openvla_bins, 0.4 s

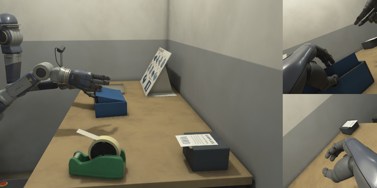R -155 -59 1017, 73 11 67, 65 20 -73, 24, tips 15 27 124, 24 66 126, 6 67 125, -10 40 66, -21 39 59. L -229 -8 1234, 68 69 -27, -60 73 33, 28, tips 16 -24 124, 24 -67 126, 6 -67 125, -10 -41 63, -21 -40 57. Base. Camera 422, -1 -96 -27

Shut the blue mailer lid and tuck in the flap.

128 128 129 128 128 128 64 128 128 128 128 128 128 128 128 128 128 128 128 128 128 128 128 128 128 128 128 128 61 128 130 129 128 128 128 128 127 128 128 128 127 129 128 126 128 128 128
